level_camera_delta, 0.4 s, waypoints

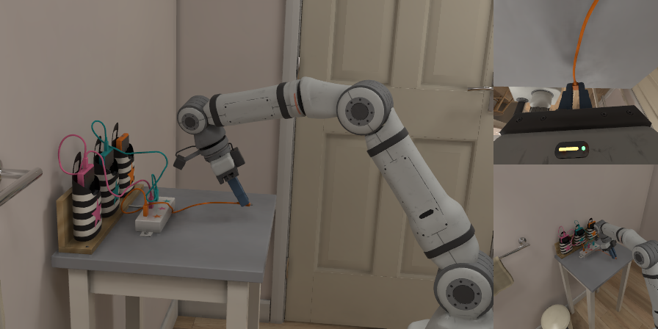R 8 510 1444, 48 88 6, -9 -1 100, 11. Base. Camera 1409, 1 28 96, 100 -3 0

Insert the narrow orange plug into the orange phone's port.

R427425536500506550489 B500500500
